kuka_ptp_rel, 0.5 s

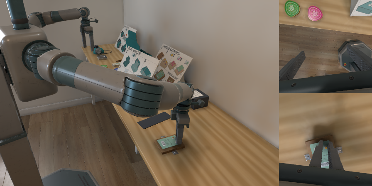R joints 92 76 -113 101 -94 69 -117, 501 -545 33, 0 0 -100, -61 -79 0, 16. L joints 106 69 -96 105 98 -97 36, 539 460 255, 0 0 -100, 0 -100 0, 128. Torso joints 765. Base. Camera -86 -1013 665, 54 70 -46, 79 -61 0

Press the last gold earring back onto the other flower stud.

R: PTP_REL {A1 4.83, A2 3.46, A3 3.42, A4 4.35, A5 1.27, A6 8.00, A7 0.32}
R: GRIP(15.6)
L: PTP_REL {A1 0.04, A2 0.32, A3 0.03, A4 0.26, A5 -0.01, A6 0.03, A7 -0.04}
